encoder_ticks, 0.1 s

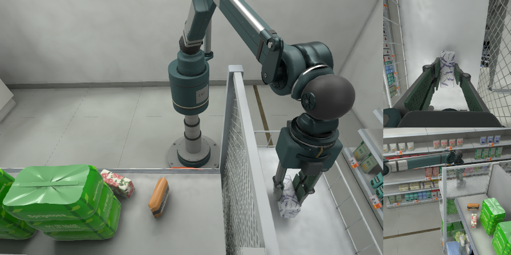R joints 28 43 96 -2 83 17, 984 -517 51, 10 -9 -99, -71 -71 0, 37. Torso joints 323. Camera 1020 -875 619, -52 44 -74, 68 73 -4
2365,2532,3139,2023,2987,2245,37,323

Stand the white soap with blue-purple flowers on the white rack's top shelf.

2365,2538,3152,2020,2984,2246,32,323
